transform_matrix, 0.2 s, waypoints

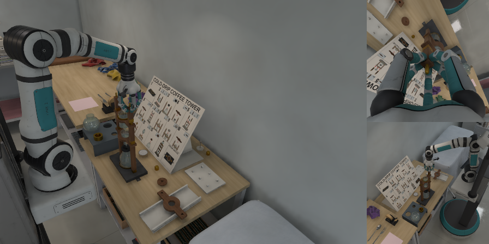R 440 190 427, 0 -1 -100, 0 100 -1, 16, tips 0 -18 145, 16 -5 145, 8 13 145, -8 13 145, -15 -5 145. Base. Camera 35 -762 1012, 51 67 -54, 82 -57 6
matrix: -1.000 -0.001 -0.001 0.440 -0.001 1.000 -0.013 0.190 0.001 -0.013 -1.000 0.427; gripper: 0.016; thumb: 0.000 -0.018 0.145; index: 0.016 -0.005 0.145; middle: 0.008 0.013 0.145; ring: -0.008 0.013 0.145; little: -0.015 -0.005 0.145
base: 0.000 0.000 0.000

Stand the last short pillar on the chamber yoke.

matrix: -1.000 -0.001 0.000 0.440 -0.001 1.000 -0.012 0.191 0.000 -0.012 -1.000 0.416; thumb: 0.000 0.010 0.125; index: -0.018 0.005 0.117; middle: 0.007 -0.018 0.126; ring: -0.008 -0.018 0.126; little: 0.019 0.006 0.116
